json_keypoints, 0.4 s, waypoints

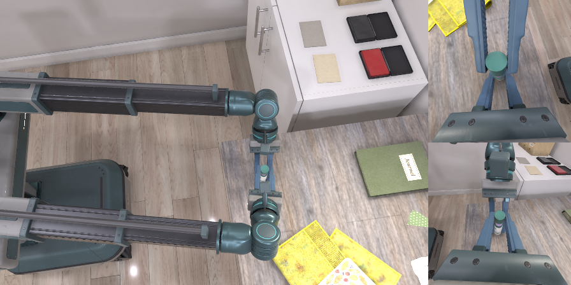R 856 -147 101, 21 83 -51, 97 -24 0, 23. L 858 -139 24, -7 -55 -83, -99 13 0, 22. Camera 718 -437 1018, 1 40 -92, 99 -13 -4
{"right": {"points": [831.2, -247.0, 162.4, 835.2, -141.9, 100.9, 876.5, -152.0, 101.0]}, "left": {"points": [867.1, -73.5, 124.5, 837.7, -136.4, 24.4, 878.9, -141.9, 24.4]}}

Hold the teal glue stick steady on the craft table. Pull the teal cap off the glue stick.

{"right": {"points": [833.1, -270.6, 160.6, 847.6, -169.2, 97.4, 867.0, -173.9, 97.4]}, "left": {"points": [866.4, -72.8, 123.9, 819.5, -133.6, 24.0, 895.5, -143.7, 24.0]}}
